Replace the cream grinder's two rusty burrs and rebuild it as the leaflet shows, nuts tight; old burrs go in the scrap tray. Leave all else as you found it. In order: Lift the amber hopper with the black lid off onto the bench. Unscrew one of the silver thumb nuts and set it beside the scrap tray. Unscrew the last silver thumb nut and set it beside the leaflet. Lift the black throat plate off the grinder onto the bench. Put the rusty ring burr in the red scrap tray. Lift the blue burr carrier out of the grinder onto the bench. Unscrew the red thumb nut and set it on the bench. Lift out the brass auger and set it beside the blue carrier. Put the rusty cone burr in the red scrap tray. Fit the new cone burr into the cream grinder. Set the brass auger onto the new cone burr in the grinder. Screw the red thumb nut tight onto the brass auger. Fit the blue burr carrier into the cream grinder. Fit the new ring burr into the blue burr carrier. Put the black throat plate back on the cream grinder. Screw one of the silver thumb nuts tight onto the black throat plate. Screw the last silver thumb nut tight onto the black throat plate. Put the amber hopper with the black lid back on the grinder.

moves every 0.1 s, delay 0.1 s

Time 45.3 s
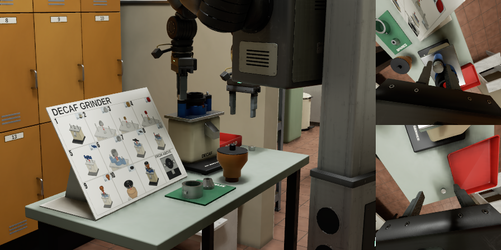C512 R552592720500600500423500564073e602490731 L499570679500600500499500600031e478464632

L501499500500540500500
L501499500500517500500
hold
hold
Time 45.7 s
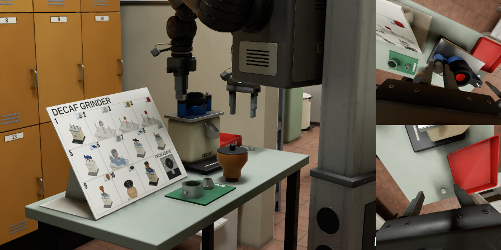C512 R552592720500600500423500564073e602490731 L499570679500600500544500590024e480462632

hold
L501499500500500500490
hold
L501499500500486500500
L501499500500462500500
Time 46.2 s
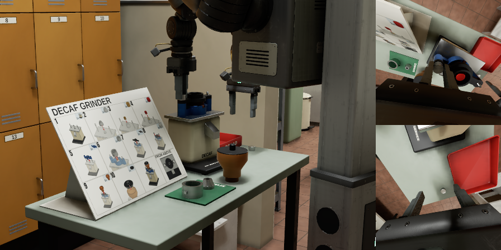C512 R552592720500600500423500564073e602490731 L499570679500600500539500592024e480462632

L501499500500444500500
L501499500500436500500
L501499500500435500500
L501499501500435500500
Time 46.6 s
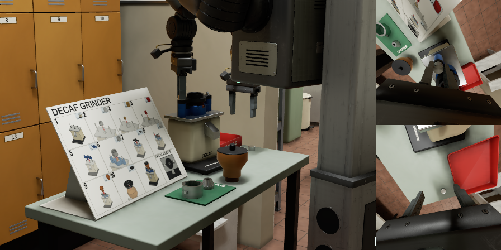C512 R552592720500600500423500564073e602490731 L499570679500600500460500591024e475468632

L501499501501435500500
L500499501501434500500
L500499502501434500500e492511498
L500499502501434500500
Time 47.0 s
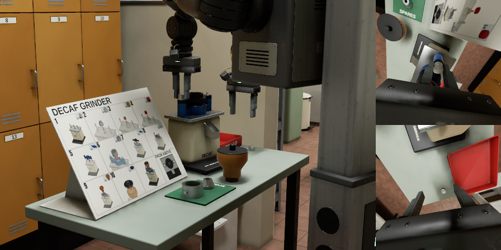C512 R552592720500600500423500564073e602490731 L499570679500600500403500525024e471474631

L500499502501435500500
L499499502501435500500
L499499502500434500500e496507499
L499499502500434500500e499503500
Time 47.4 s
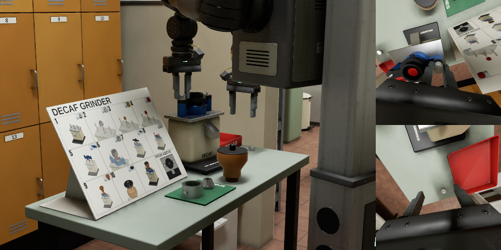C512 R552592720500600500423500564073e602490731 L500570679500600500420500441024e469478631

L499499502500434500500e501498500
L498499501500435501500
L498499501500434501500e501497500
L498499501500435501500
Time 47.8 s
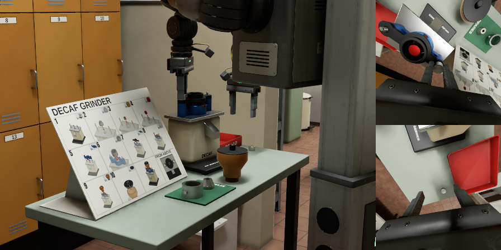C512 R552592720500600500423500564073e603490731 L500570679500600500497500400024e469479631

L498499501500435501500e501497500
L498499500500434500500e500500500
L498499500500435500500e501496500
L498499500500435500500e500499500
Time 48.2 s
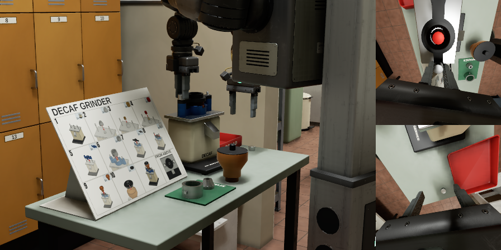C512 R552592720500600500423500564073e602490731 L500570679500600500576500436024e469479631

L499499500500449500510e500497499
L499499499500471500507
hold
hold
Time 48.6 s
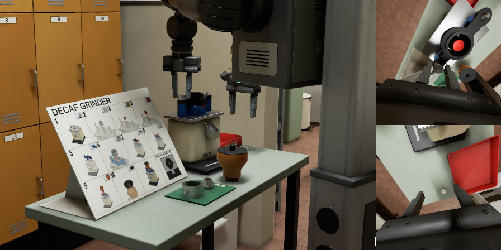C512 R552592720500600500423500564073e602490731 L499570679500600500597500477031e469478631

L500500500500514500500
R500500500 L500500500500538500500
L500500500500556500500
L500500500500563500500e508484501
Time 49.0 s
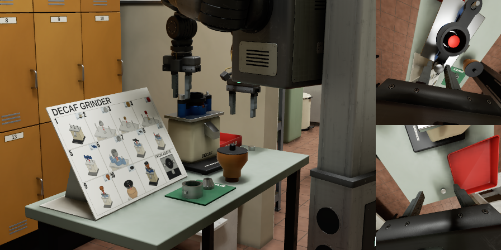C512 R552592720500600500423500564073e602490731 L499570679500600500579500438031e470476631

L500500500500564500500
L500499500500565500500
L500499499500564500500
L500499499500564500500e510484501
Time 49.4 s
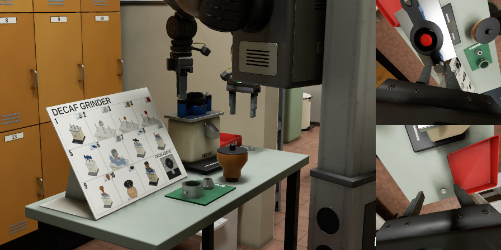C512 R552592720500600500423500564073e602490731 L499570679500600500512500401031e473471631

L500500500500564500500
L500500500500565500500
L500500500501564500500e506492500
L500499500501564500500e502496499
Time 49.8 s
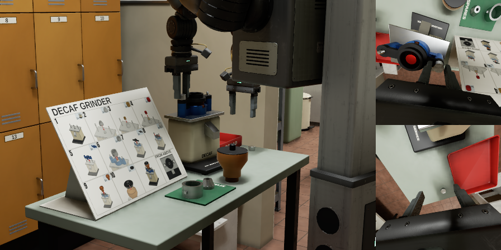C512 R552592720500600500423500564073e602490731 L499570679500600500423500437031e477465632

L500499500500564500500e500499499
L499500499500565500500e499501500
L500500499500564500500
L500500500500564500500e500499500
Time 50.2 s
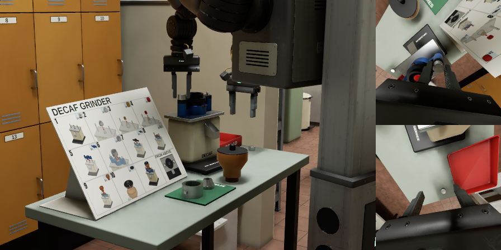C512 R552592720500600500423500564073e602490731 L499570679500600500402500521031e478464632

L501500500500564500500e498502500
L500500500500564500500e498502499
L499500500500564500500e499501499
L500500500500565500500e499500499
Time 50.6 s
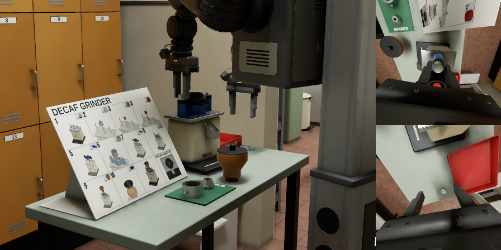C512 R552592720500600500423500564073e602490731 L499570679500600500445500584031e477464632

L500500500500564500500e500499500
L500500499500564500500
L500500499500551500487
L501499500500527500500
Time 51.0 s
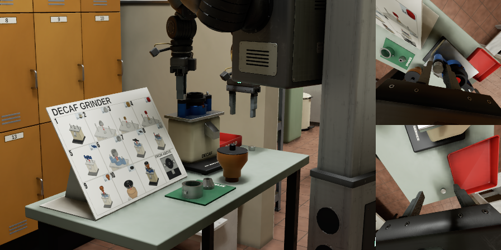C512 R552592720500600500423500564073e602490731 L499570679500600500536500593026e479463632

hold
hold
L500499500500486500500
L500499500500462500500
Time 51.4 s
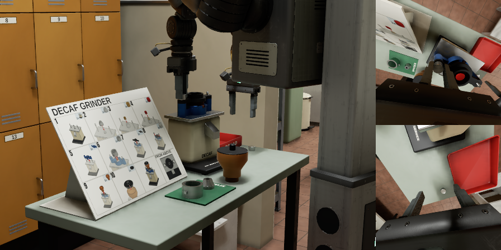C512 R552592720500600500423500564073e602490731 L499570679500600500537500593024e479463632

L500499500500444500490
L500499500500437500500
L500499500500435500500
L500499501500435500500
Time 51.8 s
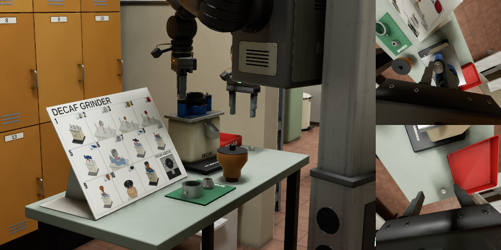C512 R552592720500600500423500564073e602490731 L499570679500600500468500595024e476467631

L500499501500436500500
L500499501501435500500
L500499501501435500500e492512498
L500499501501436500500
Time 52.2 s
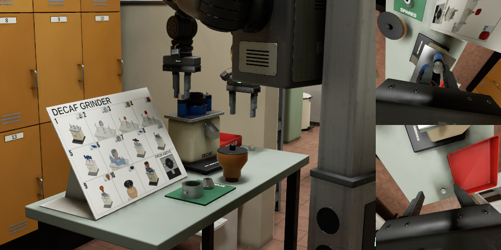C512 R552592720500600500423500564073e602490731 L499570679500600500403500524024e471474631

L500499501501435500500
L499499501500435500500
L499499501500436500500e498504500
L499499501500435500500e501497500
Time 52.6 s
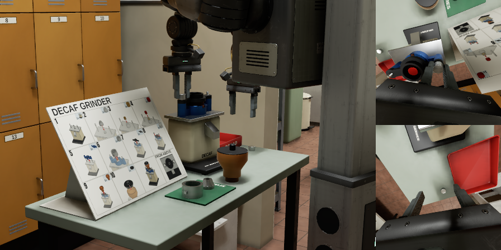C512 R552592720500600500423500564073e602490731 L500570679500600500421500439024e469479631

L499499501500435500500e501496500
L499499501500435500500e500500500
L498499501500435500500e500499500
L498499501500435501500e501498500
